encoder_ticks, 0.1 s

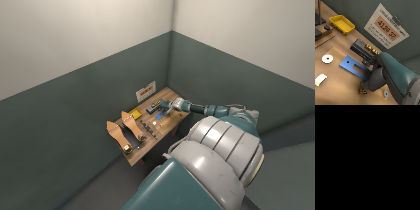R joints -19 57 -12 94 37 -28 22, 404 -397 836, 1 0 -100, 100 0 1, 35, tips 15 13 124, 15 81 126, 6 43 74, -10 40 66, -22 39 59. Torso joints 870. Base. Head -42 55. Camera 105 -54 1581, 42 -38 -82, -67 -74 0
1837,2692,1911,3116,2473,1731,2294,35,15,13,124,15,81,126,6,43,74,-10,40,66,-22,39,59,870,0,0,2048,1570,2674

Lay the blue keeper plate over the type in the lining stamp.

1842,2687,1905,3106,2472,1738,2288,34,15,12,124,15,81,126,6,43,74,-10,40,66,-21,39,59,870,0,0,2048,1570,2674
